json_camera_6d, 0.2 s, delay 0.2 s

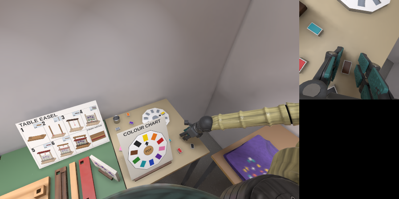R 244 237 965, -29 46 84, 71 -49 51, 38. Base. Camera 883, 0 -72 -69
{"arm": {"position": [0.244, 0.237, 0.965], "rotation": [-0.646, -0.742, 0.179, 0.706, -0.491, 0.511], "gripper": 0.038}, "base": [0.000, 0.000, 0.000]}

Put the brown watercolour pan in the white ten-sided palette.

{"arm": {"position": [0.244, 0.245, 0.972], "rotation": [-0.645, -0.743, 0.179, 0.706, -0.490, 0.510], "gripper": 0.014}, "base": [0.000, 0.000, 0.000]}
